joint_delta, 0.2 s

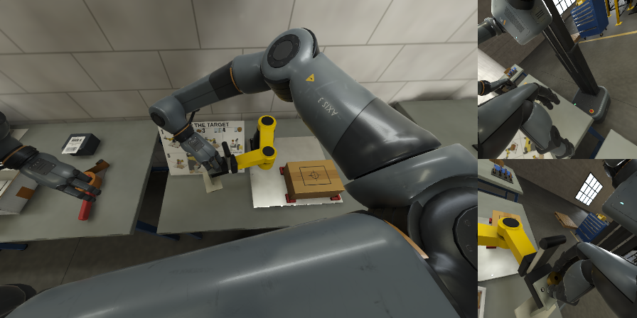R joints 98 15 -112 66 -52 98 25, 428 12 327, 2 -13 -99, -82 -56 6, 21, tips 16 28 123, 25 66 125, 6 64 124, -13 40 64. L joints 44 99 -59 100 134 -86 -114, 396 423 353, -2 -1 -100, 51 86 -2, 77, tips 17 0 124, 28 -93 125, 6 -93 125, -13 -41 66. Torso joints 824. Base. Head -13 58. Camera 117 -14 824, 52 -12 -85, -22 -98 0

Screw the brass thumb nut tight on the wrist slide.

R476571502532594406701484t503523492i499487496m500491496r500500497 L499500500500500501499499t500500500i500499500m500500500r500500499 B500500500
